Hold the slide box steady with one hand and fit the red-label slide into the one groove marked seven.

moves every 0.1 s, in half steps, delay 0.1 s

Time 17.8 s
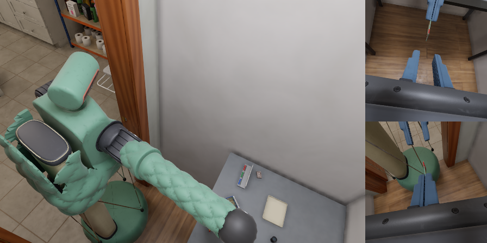C552 R523839376436561546561505579000e559692296 L510838386557567453439496421024e372858449

hold
hold
hold
hold
hold
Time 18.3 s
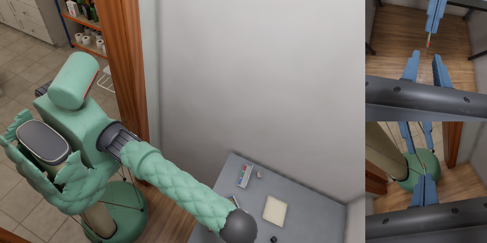C552 R521839377436561546561505579000e560692296 L510838386557567452439496421024e372858449

R497500503
hold
hold
hold
R488496507
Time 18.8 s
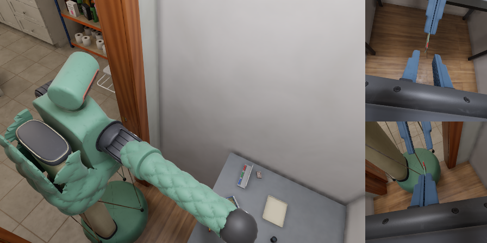C552 R521840378436561546561505579000e560693297 L510838386557567452439496421024e372858449

R477496513
R471496518
R471494520
R476494516
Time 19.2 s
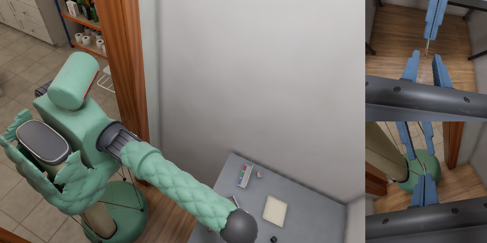C552 R516839381436561546561505579000e561694297 L510838386557567452439496421024e372858449

R479496513
R486498508
hold
hold
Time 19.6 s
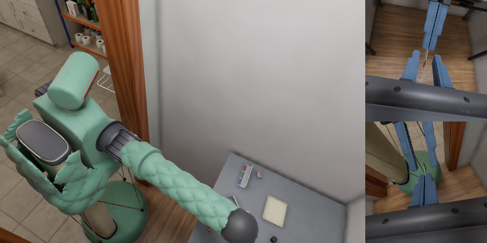C552 R513839383436561546561505579000e562695298 L510838386557567452439496421024e372858449

hold
R498496501 L498496501500500500495
hold
R498498501 L497498499500500500495
R498498501 L497498499500500500495
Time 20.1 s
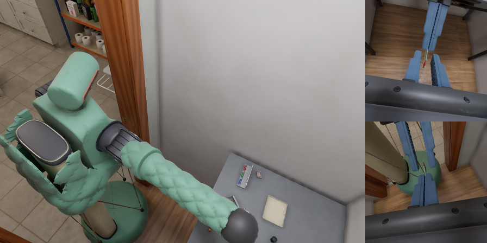C552 R513839383436561546561505579000e562695298 L510838386557567452439495421019e373858449

hold
L498498501500500500495
L498498501500500500495
hold
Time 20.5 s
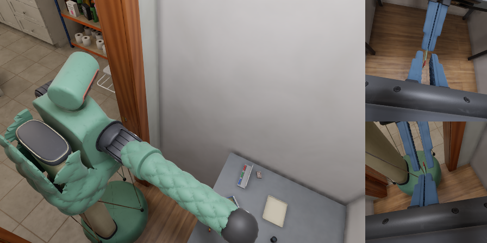C552 R513839383436561546561505579000e562695298 L510838386557567452439495421008e373858449

L497496499500500500497
hold
hold
L497498499501500497497
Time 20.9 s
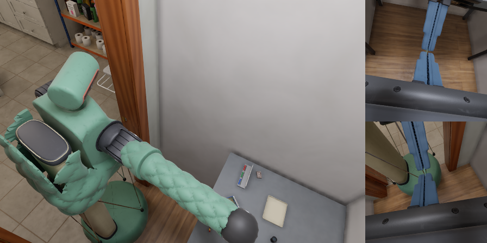C552 R513839383436561546561505579000e562695298 L510838386556567452439495421001e373858449

hold
hold
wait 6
R496498501500498500540
R498498501500498500540
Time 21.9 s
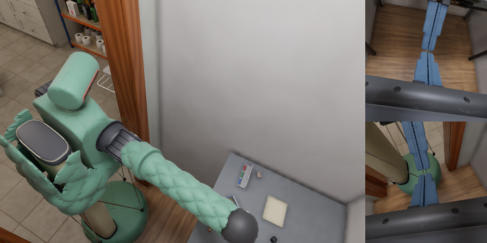C552 R513839383436561546561505579000e562695298 L510838386557567453439496421000e373858449

R498498501500500500540
R497498499500500500540
R496496500500500500540
R496496500500500500540
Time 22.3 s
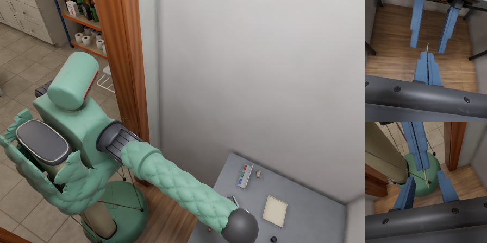C552 R513839383435561546561505579043e562696298 L510838386557567453439496421000e373858449

R497498499500500500540
R498498501502500499540
R498498501502500499525
hold
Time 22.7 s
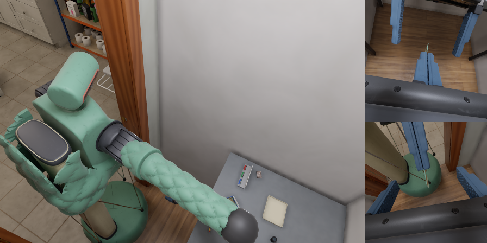C552 R513839383435561546561504579108e562696298 L510838386557567453439496421000e373858449

hold
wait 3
R506492493
R522482480
R536476473497506499500
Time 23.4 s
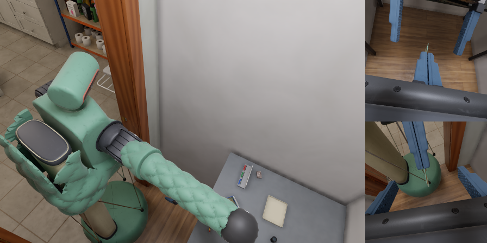C552 R516838381435561546561504579108e561693297 L510838386557567453439496421000e373858449

R541474473497518499500
R538476476497528499500
R536478482497536499500
R535482486497540499500
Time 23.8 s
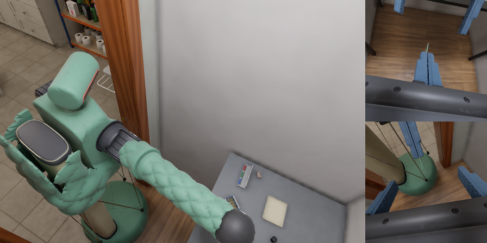C552 R524833376445562556574506567108e553685292 L510838386557567453439496421000e372858449

R534484489497540499500
R534484489497540499500 L499488509
R533482491497538499500 L501470525499498498500
R536482492497540499500 L505452539500494496500
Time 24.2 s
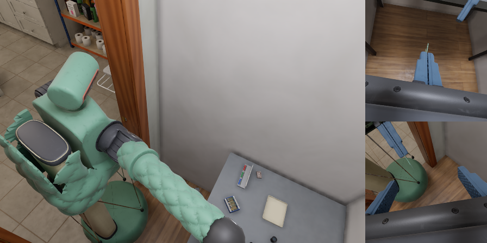C552 R532830374464564568590506543108e543681285 L510835388558567453439496421000e373858450

R538482492497540499500 L507440549502494493500
R538482492497540499500 L506440547502494493500
R536482492496538500500 L505452539502496495500
R538484492496540500500 L503466525e519498499
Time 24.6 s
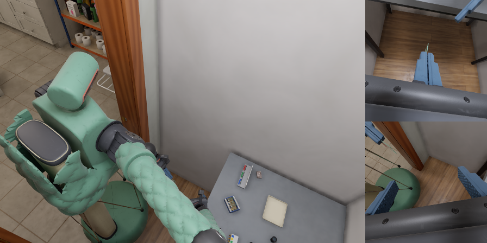C552 R541827373484566574599507515108e531679276 L512824398562565456443500418000e377858454

R540484493497540499500 L500484511501498497500e512500493
R540484493497540499500 L498494501e506500493
R540484493497540499500
R538488493497538499500
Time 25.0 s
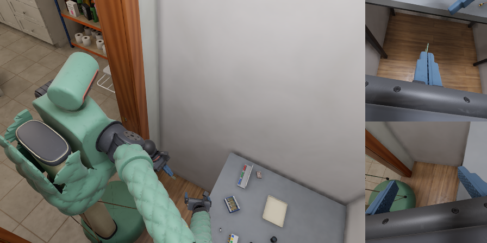C552 R550824371506568573599507485108e517682267 L512822399563564457443500418000e378858453

R540490493497540499500 L498500501
R542492492497540499500
R541494490497540499500
R541498490495538498500
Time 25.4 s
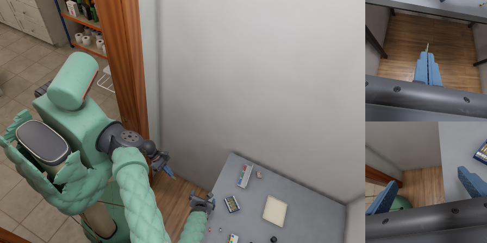C552 R559823370527569567590506457108e501694257 L512822399563564457443500418000e378858453

R539498489496540500500
R539500491496540500500e423606464
R539500489497540499500
R539502489497538499500e447610485
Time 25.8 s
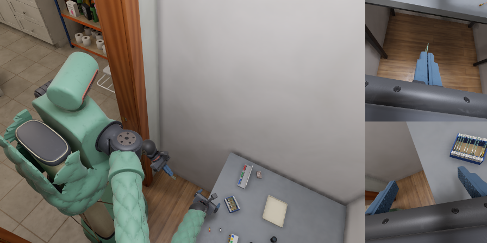C552 R568824367545570555574505433108e485716250 L512822399563564457443501418000e378858453

R539504489496538500500e472590494
R539506489496540500500e498568501
R539506489495540498500e517554506
R539508489495540498500e533540506
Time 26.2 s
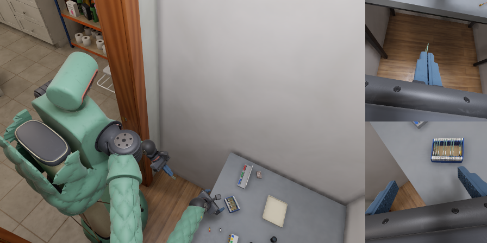C552 R576826365559571538552502415108e482732249 L512822399563564457443501418000e378858453

R539506489496540500500e547528509
R542510488497532499500e568500514
R554518489497518499500e570492513
R546516492
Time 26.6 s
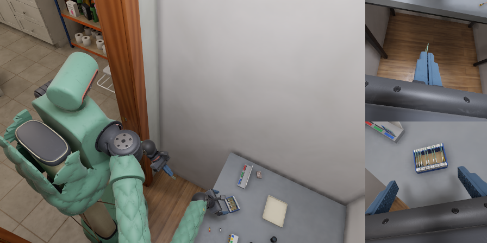C552 R586829362566572522532500405108e494735252 L512822399563564457443501418000e378858453

R523504497
hold
R496494500
hold
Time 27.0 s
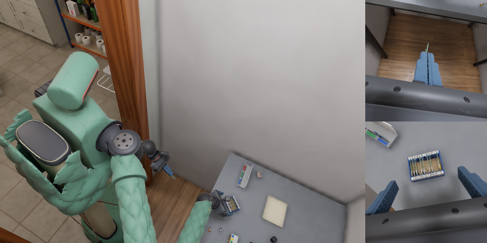C552 R590830362566572522532500405108e496734253 L512822399563564457443501418000e378857453

hold
R507516502
R515536505
R521546509e530534512
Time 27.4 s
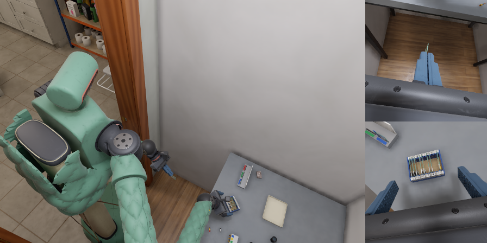C552 R591834363566572522532500405108e499737254 L512822399563564457443501418000e378857453

R523544510502498499500e529536514
R527536513e534530515
R526526511e536520516
R525516509e534514516
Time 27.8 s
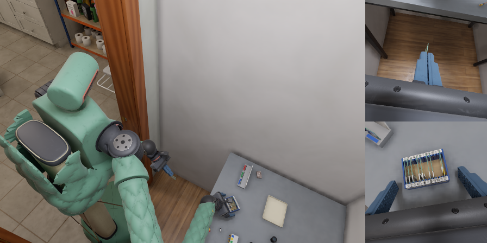C552 R597842365566571523532500405108e506743257 L512822399563564457443500418000e378858453

R520510507e529506512
R510504504e518504508
Re508502503
hold
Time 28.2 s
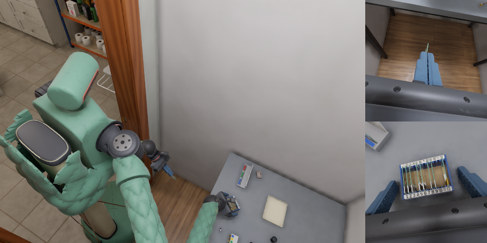C552 R600844366566572523532500405108e509744258 L512822399563564457443500418000e378858453

hold
R498496501500500500460
R498496501500500500460
R498496501500500500460
R497496499500500500460
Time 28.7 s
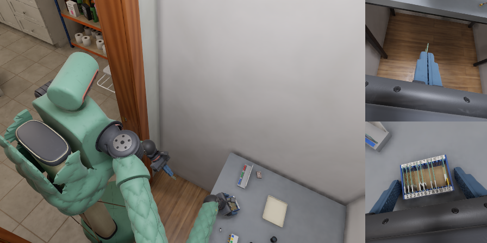C552 R600844366566572523533500405081e509744258 L512822399563564457443500418000e378858453

R497496499500500500490
R497496499500500500490
R498496501500500500490
hold
hold
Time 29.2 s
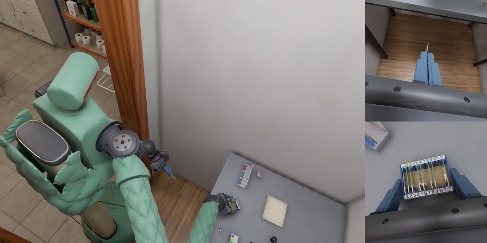C552 R601844366566572523533500405081e509744258 L512822399563564457443500418000e378858453

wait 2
R497478499e497494499
R496460500e496478495
R494444502500490500500e497454493
R493440505500478500500e502430493
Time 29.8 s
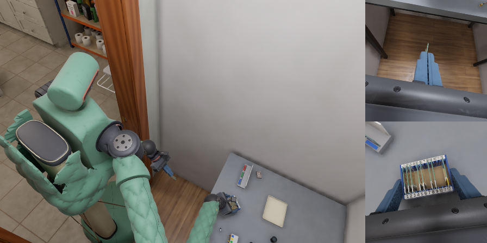C552 R600839366565572523533501406081e508738257 L512822399563564457443501418000e378858453

R484444508499468498500e502420495
R475452514499464498500e505416496
R464464518500462500500e507422502
R453476523502460499500e511430506
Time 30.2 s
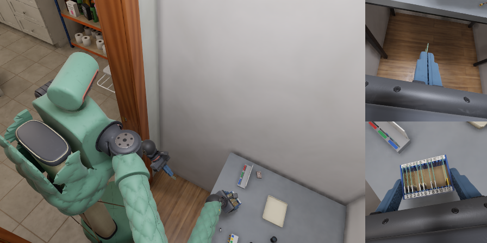C552 R597828368558572538555500416081e509721256 L512822399563564457443500418000e378858453

R447488523502460499500e517436510
R445494524500462500500
R443496525500462500500
R445496524500462500500
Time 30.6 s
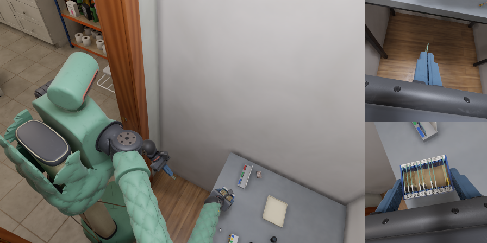C552 R586827374545572553576500435081e513708259 L512822399563564457443501418000e378858453

R442496523500460500500
R443496525500460500500
R442498523500460500500
R442498521500460500500
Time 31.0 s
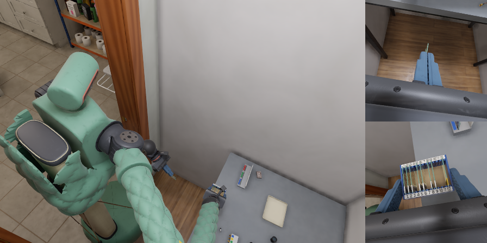C552 R574827379528572563591500460081e521696265 L512822399563564457443501418000e378858453

R442498521500460500500
R442498521501462502500
R443500520501462502500
R443502520500462500500
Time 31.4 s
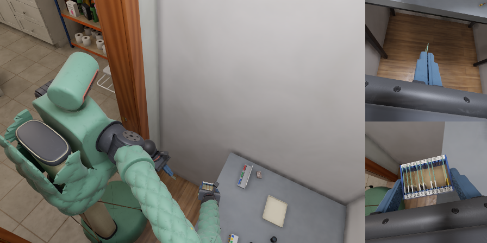C552 R562827383509572569599500487081e531688273 L512822399563564457443501418000e378858453

R443504518500460500500e557480546
R440506517500460500500e558486548
R444510516500462500500e558492548
R444516516502460499500
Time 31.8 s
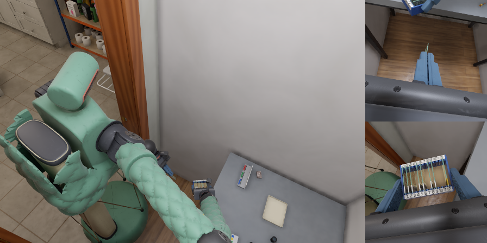C552 R551829387489572568599500516081e542684282 L512822399563564457443501418000e378858453

R449522512500460500500
R451528507500462500500
R453530506500462500500
R454530508500462500500
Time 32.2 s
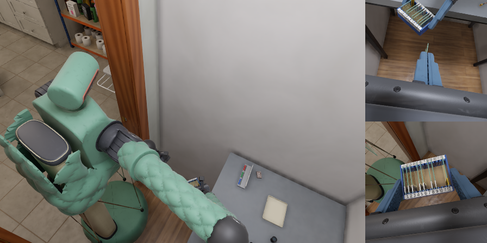C552 R540834389470572563590500543081e553687291 L512822399563564457443501418000e378858453

R452526510498460501500
R451520511500460500500
R448516514500460500500
R446510517500464500500 L496498500
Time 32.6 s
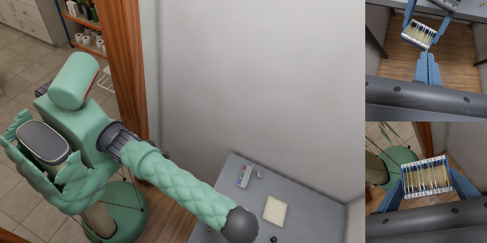C552 R530840391453572552574500568081e564693301 L512822399563564457443500418000e378858453

R440506522500468500500 L496506501497500497500
R434504528500476500500 L497516503495500493500
R438502529500486500500 L497520503494500491500
R450500526 L497520503492500490500
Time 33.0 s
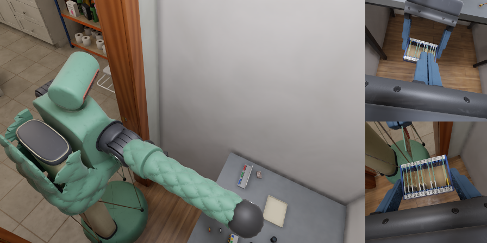C552 R518842396443572541558500581081e570700307 L512825399565561455443500418000e373858454

R470498516 L497518503493500492500
L498516505495500493500
hold
hold
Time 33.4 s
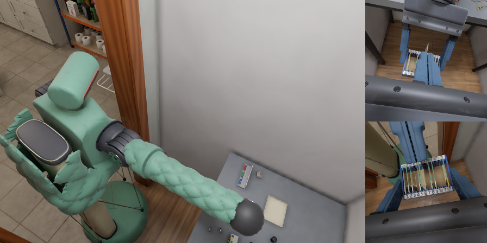C552 R513842399443572540557500582081e571702308 L512829400568556453443500418000e368859456

L497496499499500498500
L497498499
hold
hold
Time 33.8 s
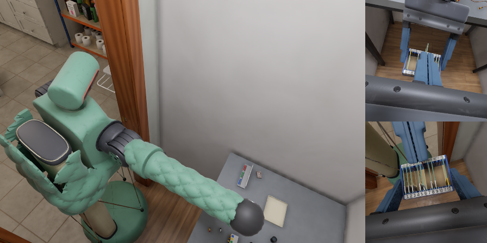C552 R513843399443572540557500582081e571702308 L512829400568556453443500418000e368859456

L498506501
L498514501502502499500
L496516501
L496510501
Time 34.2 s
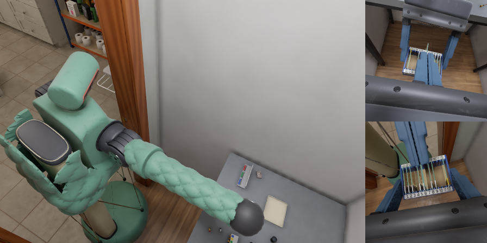C552 R513843399443572540557500582081e571702308 L512831400568556453443501418000e367859457

L496506501
L496502501
L494500502
L496500501
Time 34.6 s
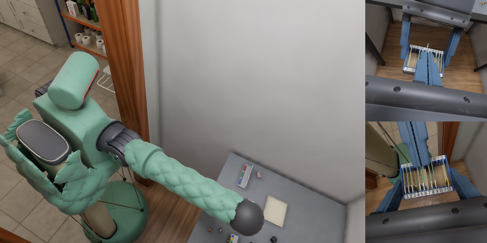C552 R513843399443572540557500582081e571702307 L512832401568556453443501418000e366859458

L498502501501500504500
L499504498504500505500
L499506498506500509500
L501506497506500510500
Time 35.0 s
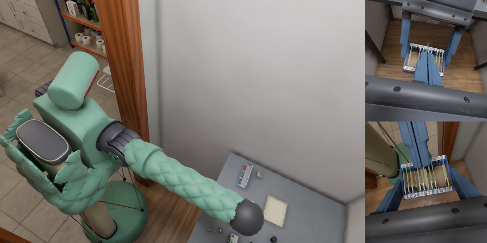C552 R513843399443572540557500582081e571702307 L512834401566559454443500418000e368859457

L501506497506500509500
L499504498505500507500
L497502499503500503500
hold
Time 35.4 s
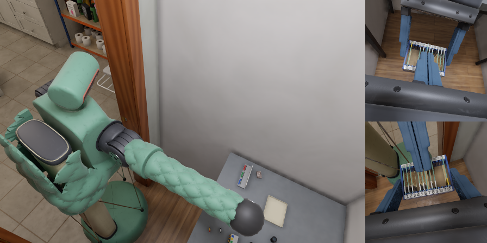C552 R513843399443572540557500582081e571702308 L512835401563564456443500418000e371858457

L497498499
hold
L497498499500500500513
hold
hold
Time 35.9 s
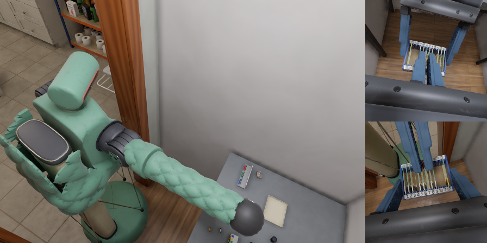C552 R513843399443572540557500582081e571702308 L512835400563564456443500418013e371858457

hold
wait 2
L498480501500500500507e515500488
L498462501
L494448502
